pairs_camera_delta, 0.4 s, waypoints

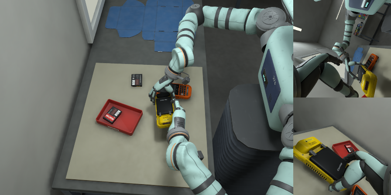R 71 12 1052, 20 78 60, -98 15 13, 68, tips 11 0 105, 17 80 106, 3 80 105. L 87 65 879, -23 -1 97, -20 98 -3, 81, tips 13 11 103, 18 -86 105, 4 -89 105. Base. Camera 981, -3 -58 -81

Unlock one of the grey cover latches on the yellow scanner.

R: position x=-2 y=+31 z=+40 rotation rx=+14.5 ry=-7.3 rz=+4.8 grip=-15 thumb thumb_x=+4 thumb_y=+39 thumb_z=-5 index index_x=-1 index_y=-26 index_z=-1 middle middle_x=+0 middle_y=-14 middle_z=-1 | L: position x=-15 y=+42 z=+55 rotation rx=-8.7 ry=+9.8 rz=-11.2 thumb thumb_x=+0 thumb_y=+0 thumb_z=+0 index index_x=+0 index_y=-3 index_z=-1 middle middle_x=+0 middle_y=+0 middle_z=+0 | base forward=+0 left=+0 turn_left=+0.0
